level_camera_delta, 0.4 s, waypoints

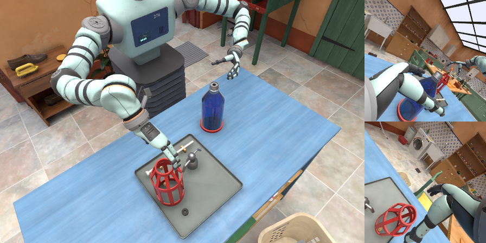R -87 536 324, 0 100 0, 74 0 -67, 81, tips 13 -18 99, 18 97 100, 3 97 101. L 125 592 745, -83 9 -54, -55 0 84, 81, tips 13 10 103, 18 -89 104, 3 -90 105. Base. Camera 812, -4 78 63, 100 6 0

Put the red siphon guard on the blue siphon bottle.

R500548500500499500500t500511505i500488506m500490505 L500500500500500500500t500500500i500500500 B500500500
